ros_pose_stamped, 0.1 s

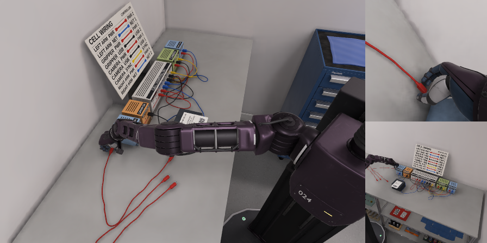R 375 -694 18, -13 -11 -98, 65 -76 0, 26, tips 12 20 105, 20 59 105, 5 58 105, -8 34 56, -18 33 50. Base. Camera 548 -50 831, -46 -50 -73, -74 68 0
pose: {position: {x: 0.3751, y: -0.6945, z: 0.0175}, orientation: {x: 0.935, y: 0.342, z: -0.083, w: 0.031}}
gripper: {position: 0.0260}
thumb: {thumb_x: 0.0120, thumb_y: 0.0199, thumb_z: 0.1048}
index: {index_x: 0.0204, index_y: 0.0585, index_z: 0.1054}
middle: {middle_x: 0.0052, middle_y: 0.0584, middle_z: 0.1054}
ring: {ring_x: -0.0084, ring_y: 0.0340, ring_z: 0.0556}
little: {little_x: -0.0177, little_y: 0.0330, little_z: 0.0496}
base: {forward: 0.0000, left: 0.0000, turn_left: 0.000}

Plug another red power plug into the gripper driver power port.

pose: {position: {x: 0.3752, y: -0.6938, z: 0.0145}, orientation: {x: 0.935, y: 0.342, z: -0.083, w: 0.031}}
gripper: {position: 0.0153}
thumb: {thumb_x: 0.0130, thumb_y: 0.0259, thumb_z: 0.1048}
index: {index_x: 0.0204, index_y: 0.0535, index_z: 0.1054}
middle: {middle_x: 0.0052, middle_y: 0.0534, middle_z: 0.1054}
little: {little_x: -0.0174, little_y: 0.0330, little_z: 0.0498}
base: {forward: -0.0001, left: -0.0001, turn_left: 0.000}
